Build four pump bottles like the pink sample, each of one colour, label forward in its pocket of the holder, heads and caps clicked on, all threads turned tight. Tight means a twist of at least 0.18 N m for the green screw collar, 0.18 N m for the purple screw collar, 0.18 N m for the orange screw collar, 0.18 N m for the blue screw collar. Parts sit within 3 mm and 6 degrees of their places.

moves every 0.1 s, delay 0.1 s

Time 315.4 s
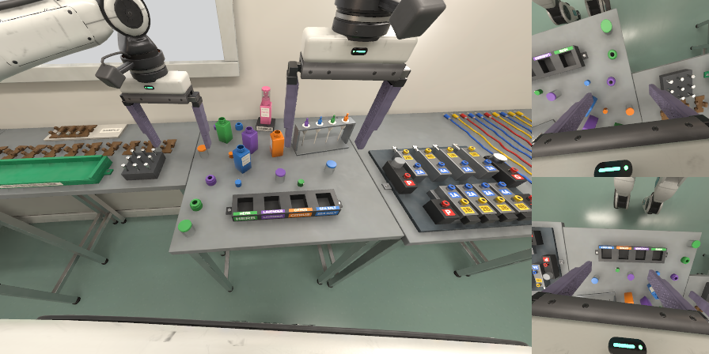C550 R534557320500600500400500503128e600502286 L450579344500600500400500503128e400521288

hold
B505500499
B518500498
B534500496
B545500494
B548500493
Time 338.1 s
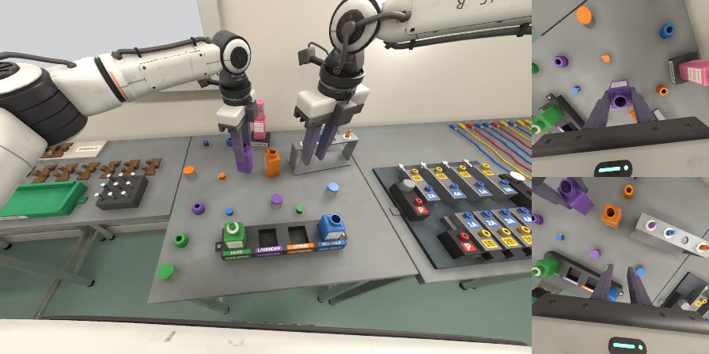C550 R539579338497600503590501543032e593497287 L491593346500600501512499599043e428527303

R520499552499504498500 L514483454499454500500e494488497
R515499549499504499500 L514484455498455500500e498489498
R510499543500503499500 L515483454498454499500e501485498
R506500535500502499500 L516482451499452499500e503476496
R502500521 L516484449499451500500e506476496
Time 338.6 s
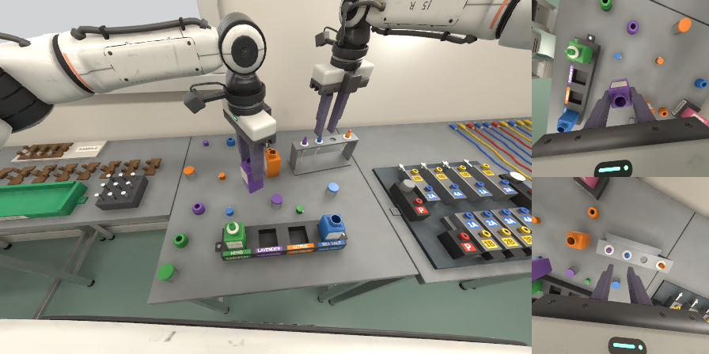C550 R549579364499600499593501537032e578510296 L499583321500600501432499573043e426518301

R499499508501501499500 L516487450499451500500e510479497
L515500455499456500500e511487499
L513516463499463499500e511495501
L509528473499473499500
L506531483499482499500
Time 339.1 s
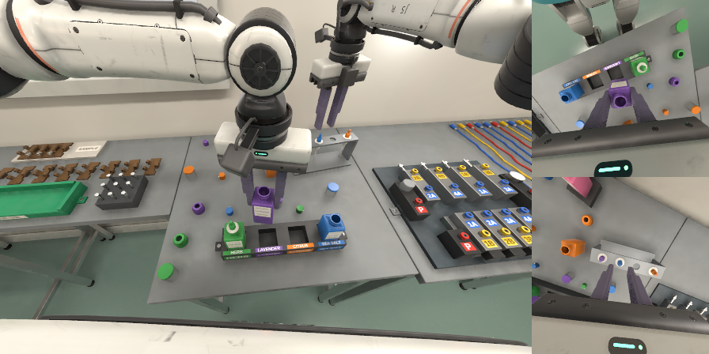C550 R549579367500600500593500535032e576511297 L506584298500600501400500502043e432512301

L504522491499491500500
L501509496500497500500
L500501499
hold
hold
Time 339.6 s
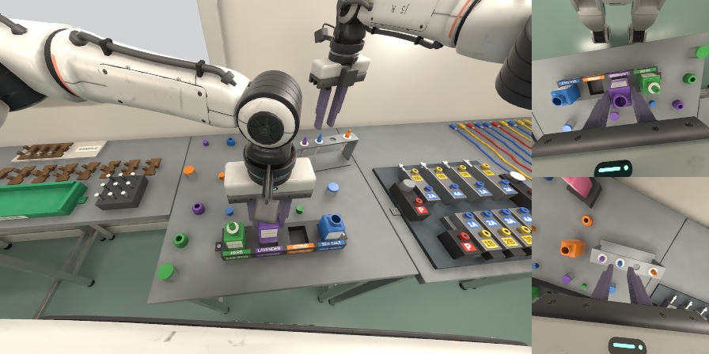C550 R549579367500600500594500535032e576511297 L507592294500600500401500490043e433514302

hold
R499515500 L500505501
R499530499 L500510500
R500533500 L501513500
R500526500 L501513500
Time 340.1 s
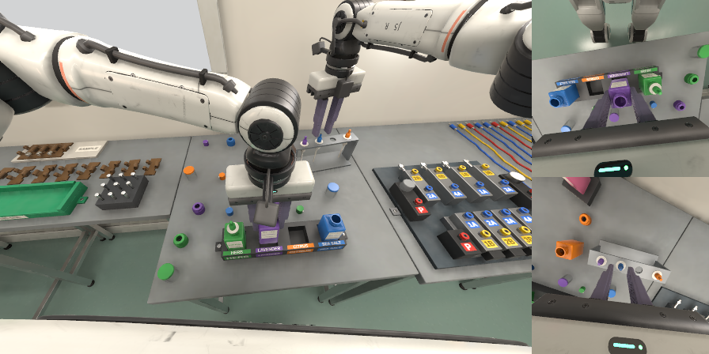C550 R548590367500600500594500535032e577515298 L507596294500600500401500490043e434516302

R500514500 L500514500
R500505500 L500515500
R500500500 L500515500
L500512500
L500508500
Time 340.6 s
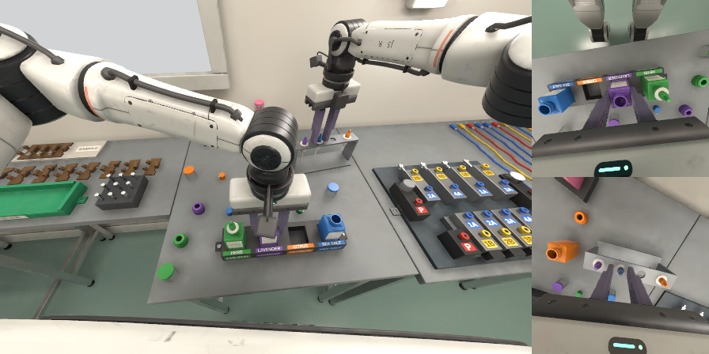C550 R548592367500600500594500535032e578516298 L507603294500600500401500490043e434520303

L500506500
hold
hold
R500500500500500500477 L500501500500500500515
hold
hold
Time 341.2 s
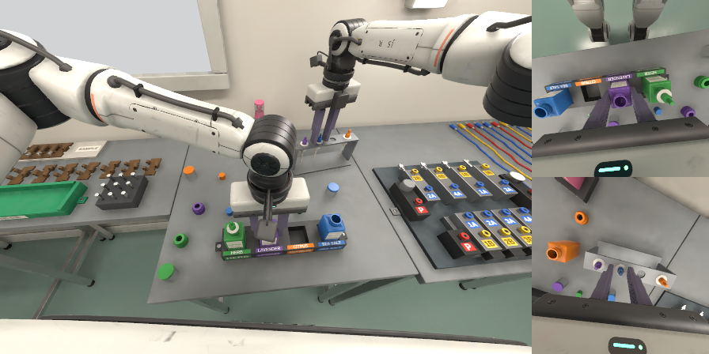C550 R548592367500600500594500535030e578516299 L507604294500600500400500490043e435521303

hold
hold
hold
R500498500500500500495 L500497500
R500485501500500500504 L500485500
